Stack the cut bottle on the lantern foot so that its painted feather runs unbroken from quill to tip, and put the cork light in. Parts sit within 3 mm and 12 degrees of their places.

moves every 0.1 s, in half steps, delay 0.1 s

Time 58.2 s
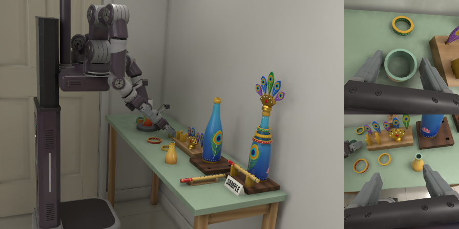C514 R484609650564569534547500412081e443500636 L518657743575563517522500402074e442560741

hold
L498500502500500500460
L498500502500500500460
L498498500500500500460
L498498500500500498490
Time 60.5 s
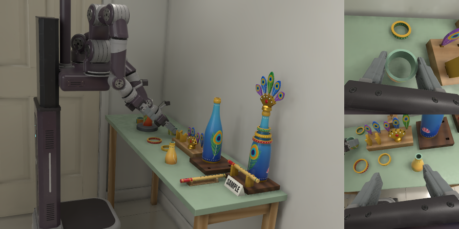C514 R484609650564569534547500412081e443500635 L517651743575565514518500402057e431560745

L481428509496526528500
L479432512498526524500
L485448509499520514500
L489462509500514506500
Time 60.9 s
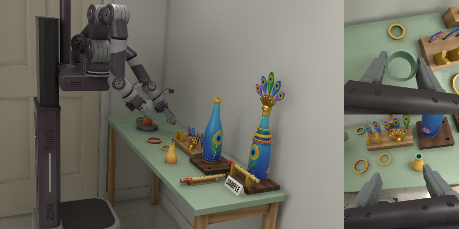C514 R484609650564569534547500412081e443500635 L513634745563578498498500400057e429538751

L490468507500512504500
L490468507500512504500
L490468507500512502500
L491466509500512500500
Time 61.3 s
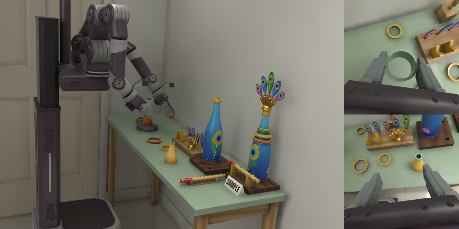C514 R484609650564569534547500412081e443500635 L512628746560580494490500401057e427534753

L485460511498516498500e497452516
L479450516498520494500
L475440522497524492500
L468442526497526492500
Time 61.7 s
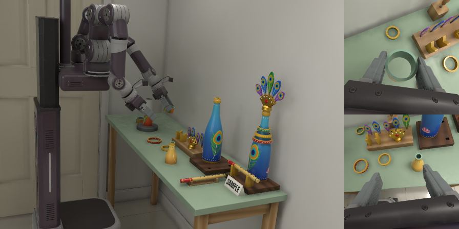C514 R484609650564569534547500412081e443500635 L509620748560579487478500402057e424526756

L455446537495530490500
L441456550493534486500
L432476557491536487500
L428490559491536487500
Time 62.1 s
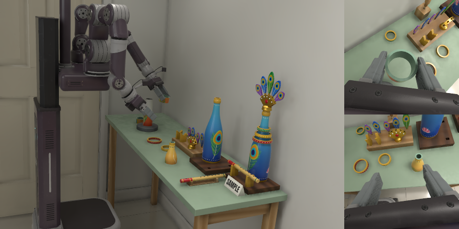C514 R484609650564569534547500412081e443500635 L499609756562573471457500409057e418515764

L424496560491536487500
L430498557491532491500
L437500547492528495500
L454500533494520498500
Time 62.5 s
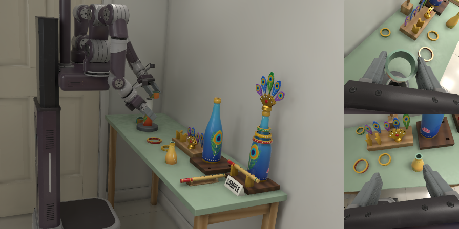C514 R484609650564569534547500412081e443500635 L484607769559565452436501423057e414515776

L477500516498510500500
hold
hold
hold
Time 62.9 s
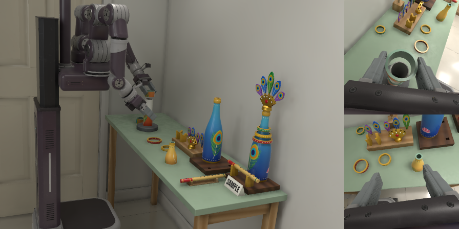C514 R484609650564569534547500412081e443500635 L478607773555563445429500429057e413516781

L496504500
L496508498
L498512498e509506507
L498516500e513506511
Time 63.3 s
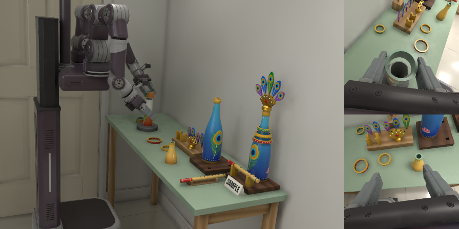C514 R484609650564569534547500412081e443500635 L478608773555563445429500429057e414516781

L498520500e513510511
L498524500e513514511
L498530500e515520513
L498538500e519524517
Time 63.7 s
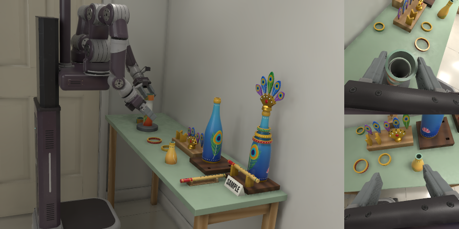C514 R484609650564569534547500412081e443500635 L478613773554563445429500430057e417518784

L498548500e525532518
L498556502
L498552500
L498542500
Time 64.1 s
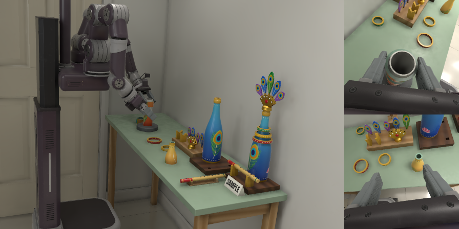C514 R484609650564569534547500412081e443500635 L478624773554563444429499430057e421526787

L496526500
L496512500
L498504500
hold
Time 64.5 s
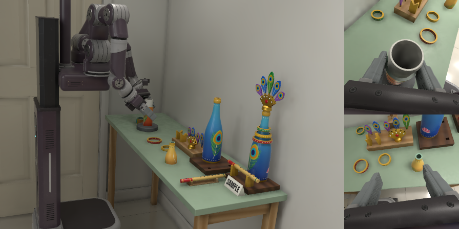C514 R484609650564569534547500412081e443500635 L478630773555563445429500429057e423531788

hold
hold
L498500500500500500517
hold
hold
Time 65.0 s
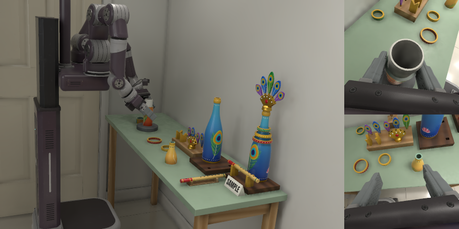C514 R484609650564569534547500412081e443500635 L478630773555563445429500429057e423531788

hold
L491492509500500500508
L474484526
L457484545500498500500
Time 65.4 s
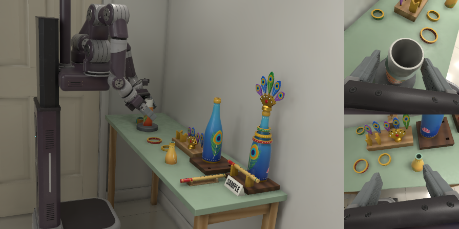C514 R484609650564569534547500412081e443500635 L477630774555563445429500429082e422531788

L448494560500492500500e469490542
L445510568498486500500e465502547
L445526570498484500500e463520547
L449538570500482500500e461530547
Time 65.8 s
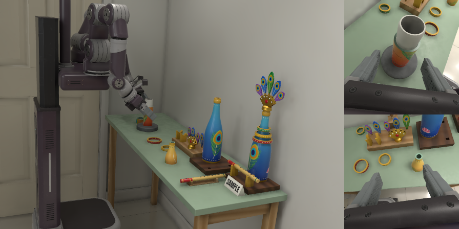C514 R484609650564569534547500412081e443500635 L467629786558563448434500425082e415529797

L451542568502480500500
L453546568502480500500
L453548568500480502500
L458546561500482502500
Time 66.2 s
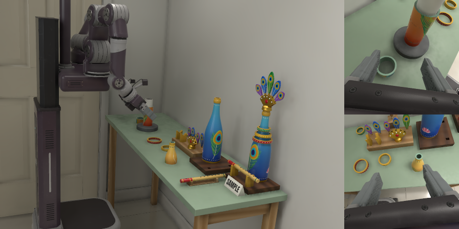C514 R484609650564569534547500412081e443500636 L456638801565562457445500417082e407537806

L466538551502484502500
L476526534502490502500
L489510515
L496502502500498500500
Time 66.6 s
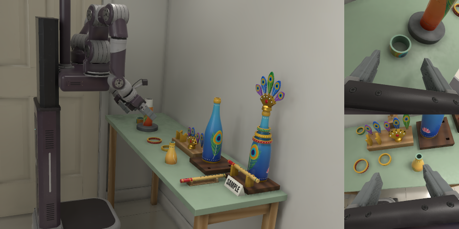C514 R484609650564569534547500412081e443500636 L448646812569563464454500411082e400545811

L500500500
hold
hold
L517506489504500506500
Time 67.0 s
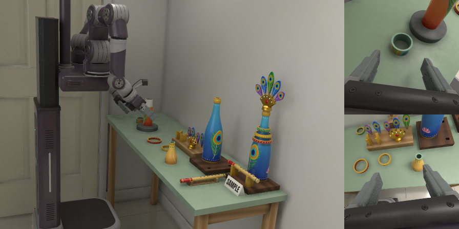C514 R484609650564569534547500412081e443500636 L448647812569563464454500411082e400546812

L539516479507500514500
L552526474509500517500
L558532472509500517500
L548534474507500512500
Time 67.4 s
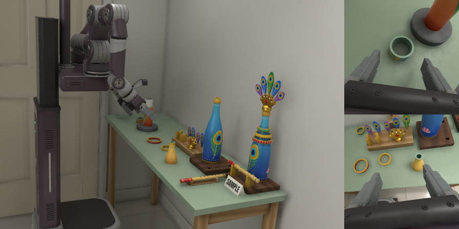C514 R484609650564569533547500412081e443500636 L456650809564570467454500411082e407545808

L535532481504498506492
L521524490
L510516495
L504508498500500500500
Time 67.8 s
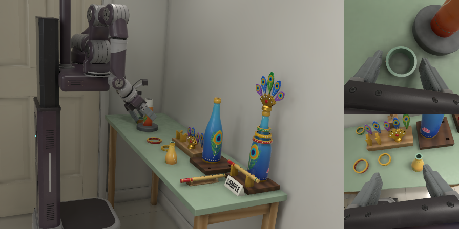C514 R484609650564569534547500412081e443500636 L464657804559574470455500411074e415550803

hold
hold
L498498500500500500460
L498498500500500500460
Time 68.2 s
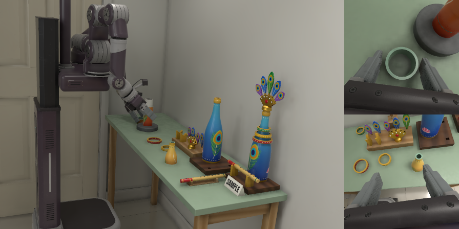C514 R484609650564569534547500412081e443500636 L465658804559574469455500411074e416551803

L498498500500500500460
L500498500500500500490
L500498500500500500490
L498500498500500500490
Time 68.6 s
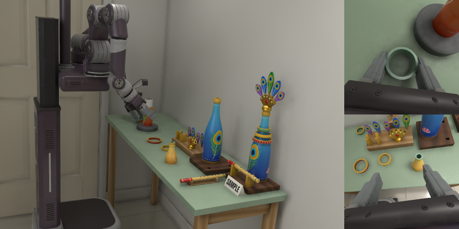C514 R484609650564569534547500412081e443500636 L465658804559575469455500411056e416551803

hold
hold
hold
hold
L500470500500498500500
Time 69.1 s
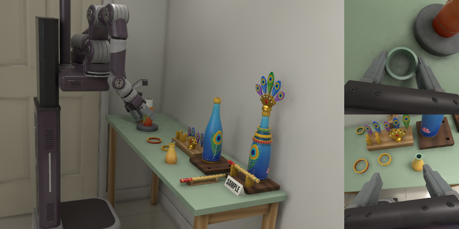C514 R484609650564569534547500412081e443500636 L465658804559575469455500411056e416551803

L502438498500496500500
L503414492500492500500
L507402487500488498500
L509396485500486498500
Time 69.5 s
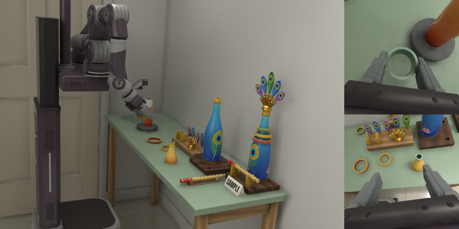C514 R484609650564569534547500412081e443500636 L465645803561575473460500409056e415539801

L509394483498486500500
L511396481498486500500
L512398475498486500500
Re500500502 L517408461498486500500e490416447
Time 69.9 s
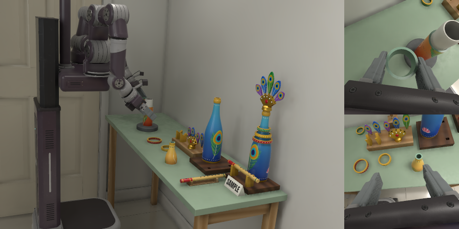C514 R484609650564569534547500412081e443500636 L467622799563575481470500404056e412518792

L522422446500484500500
L531452428500484498500
L534480415498486498500
L529494424498488500500
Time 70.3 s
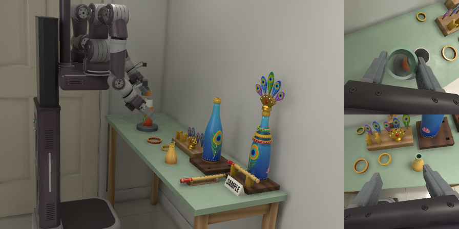C514 R484609650564569534547500412081e443500636 L473609786566575489482500402056e409504778

L520498440500492500500
L510500467500496500500
L503498490
hold
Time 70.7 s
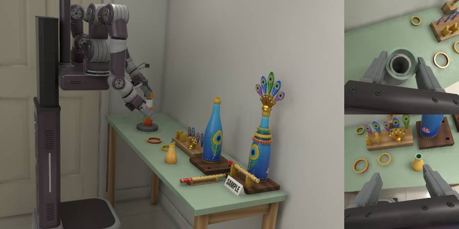C514 R484609650564569534547500412081e443500636 L477608775566575492488500401056e408505768

hold
L500502500
L502506498e512504503
L502510498e516506505
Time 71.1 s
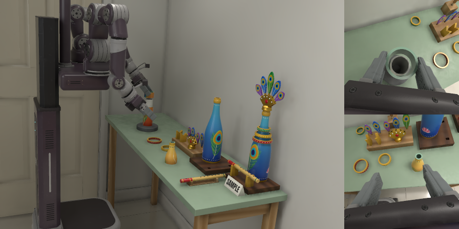C514 R484609650564569534547500412081e443500636 L477609775566575492488500401056e409505768

L500514500e516508505
L498518502e516512505
L498522502e517516507
L498530500e521522509
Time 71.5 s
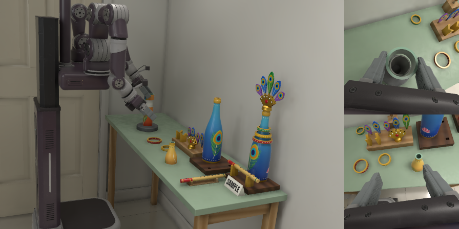C514 R484609650564569534547500412081e443500636 L478613774566575492488500401056e412506769

L498536500e527524510
L500534500e529524510
L498530502e527522508
L498520502e519516509
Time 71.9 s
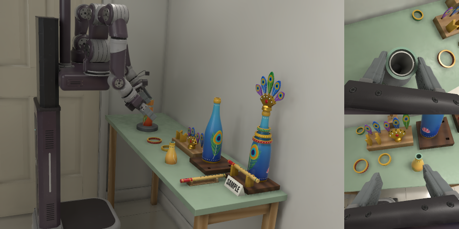C514 R484609650564569534547500412081e443500636 L478621774566575492488500401056e419513772

L498512500e512510505
hold
hold
L498502500500500500500
hold
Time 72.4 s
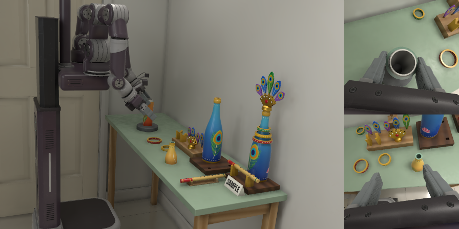C514 R484609650564569534547500412081e443500636 L478623774566574492488500401056e421514772

hold
R511522491502502498500 L498502500500500500517
R527546480504502496479 L494500500500500500525
R538566471504502494500 L476486502e496480506
R542576467503504492500 L452472507e491464515
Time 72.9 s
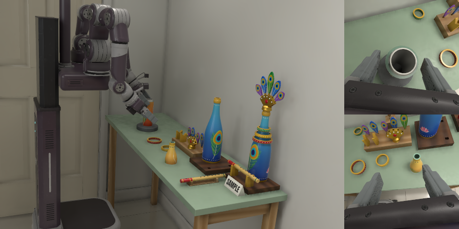C514 R487614648565568534546500411064e445506633 L477623775567574491488499401081e421514773

R536568471501504492500 L436466527500494498500
R525550478502504494500 L427468547500486496500
R511526489 L424474562500482496500e453474537
R502508496 L427478569500482496500
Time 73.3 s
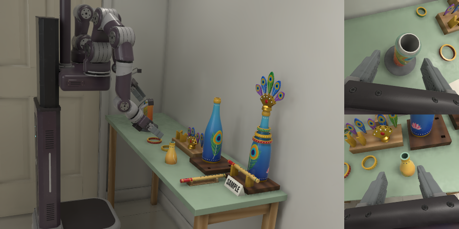C514 R495629642569563535545501411060e451523626 L465616780568573495493500400081e414506777

R500500500498502500500 L431482575500480496500
L433486579500480496500
L436486581502480494500
R498498500 L434486581502480496500
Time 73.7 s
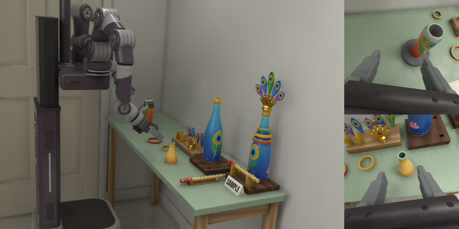C514 R496630641570563534544500410060e451525626 L449612796570571504506500400081e403503787

L436486581502480496500
L437488579502480496500
L447490568502482496500
L458492553500486498500
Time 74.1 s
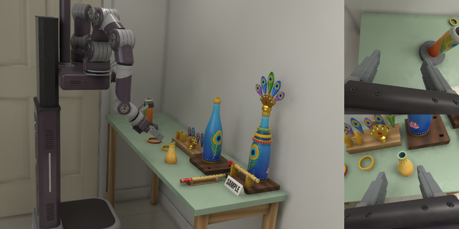C514 R495630641570563534544500410060e451525626 L435610813572568515521500402081e390502795

L476496530500492500500
L491498511
hold
hold
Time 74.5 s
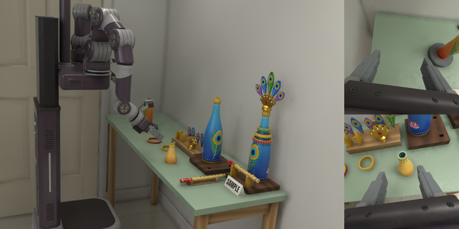C514 R495630641570563534544500410060e451525626 L429609820572567520527500404081e386502798

R521506509
R543516517
R558524524 L500500502
R562530526498500502500
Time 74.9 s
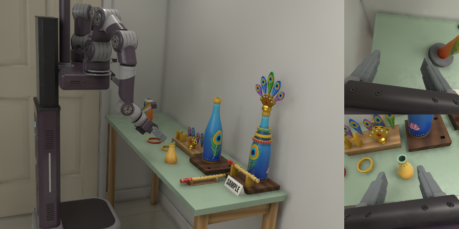C514 R500631643570563534544500410060e455527628 L429608820571567520527500404081e386502797

R552534522
R537532517500500500481
R523524510
R512516505
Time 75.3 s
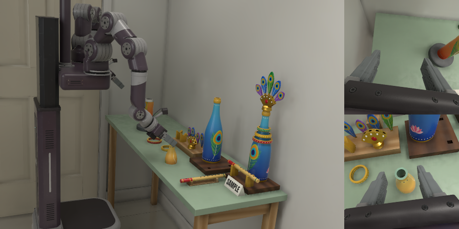C514 R512639648569564534544500410049e464534634 L429609820571567520527500404081e386502798

hold
hold
hold
R498500500500502500460
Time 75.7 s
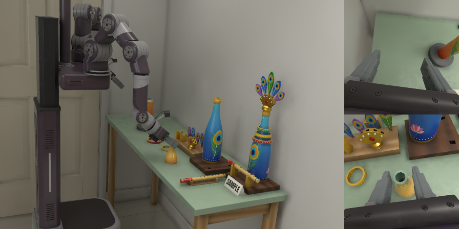C514 R514641648569564534544500410041e465536635 L429609820571567520527500404081e386502798

hold
hold
hold
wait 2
R500470502
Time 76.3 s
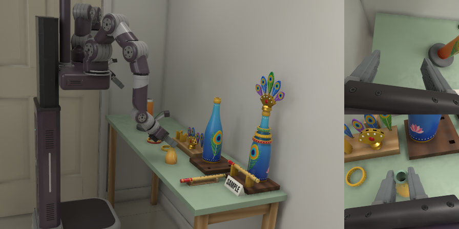C514 R513641648570564534543500410026e465536635 L429609820571567520527500404081e386502798

R497442508500498500500
R486432535500490500500
R475434564500484500500
R468442583500480498500
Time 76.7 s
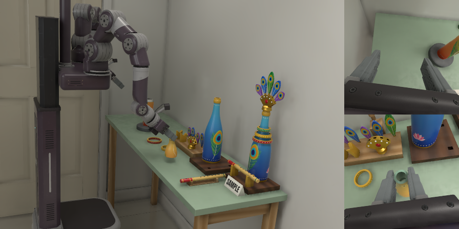C514 R512631651568564535546500411026e464526637 L429609820571567520527500404081e386502798

R464452591502478498500
R463458595502480500500
R461462595502480500500
R461464595502478500500
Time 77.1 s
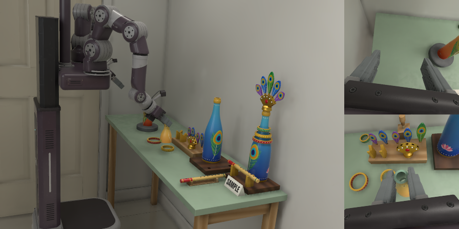C514 R505621670563564544557500418026e462515648 L429609820571567520527500404081e386502798

R461464595502478500500
R459464595502480500500
R461464593502480498500
R461464595502478498500
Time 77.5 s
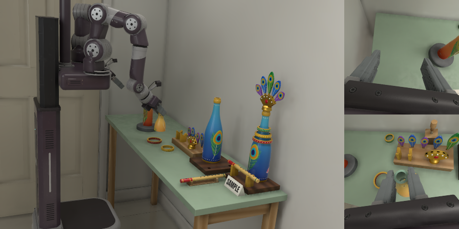C514 R496614691556564552569500427026e460508661 L429609820571567520527500404081e386502798

R461464595502478500500
R461464593502480500500
R459464593502480500500
R459464593502478500500
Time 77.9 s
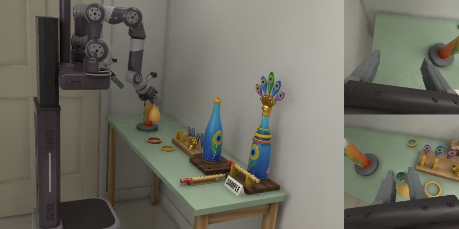C514 R488606712548564560578500438026e455501676 L429609820571567520527500404081e386502798

R461464593502478500500
R461466593502478500500
R461464593502478500500
R459462593500480500500
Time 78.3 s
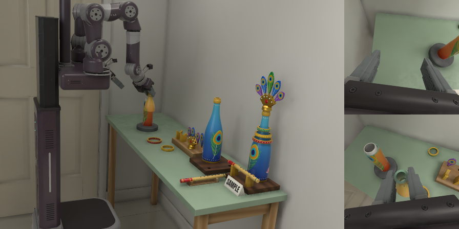C514 R480599732538564567587500450026e447494687 L429609820571567520527500404081e386502798

R460464591500480500500
R465470577502482500500
R474476558502486500500
R486484533502492500500
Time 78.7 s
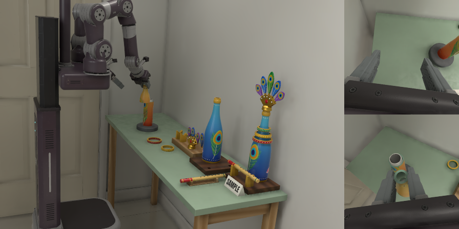C514 R472592751529564571593500463026e440490693 L429609820571567520527500404081e386502798

hold
hold
hold
R508498522
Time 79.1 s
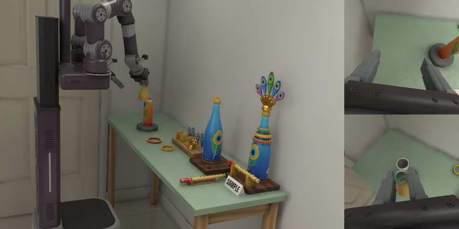C514 R470591756526564572594500466026e439489695 L429609820571567520527500404081e386502798

R517500547
R523500565
R525498574
R523498567
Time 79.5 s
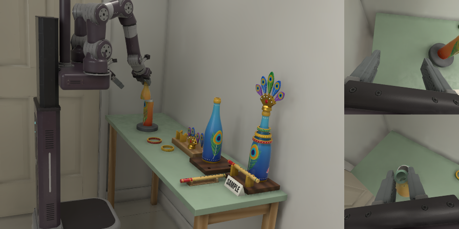C514 R473591765526564572594500466026e440492699 L429609820571567520527500404081e386502798

R518498551
R510500525
R502502506
R500506496
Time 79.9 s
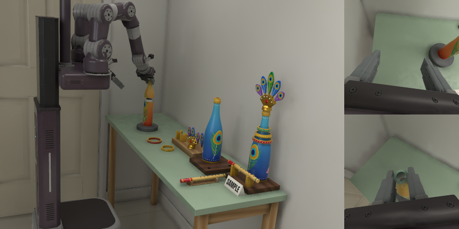C514 R477591777526564572594500466026e442495706 L429609820571567520527500404081e386502798

R500512496
R500518498
R498520498
R498516496
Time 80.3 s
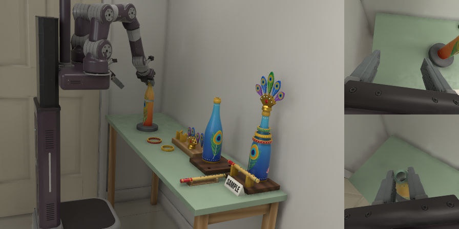C514 R477594776526564572594500466026e443497707 L429609820571567520527500404081e386502798

R500510496
hold
hold
hold
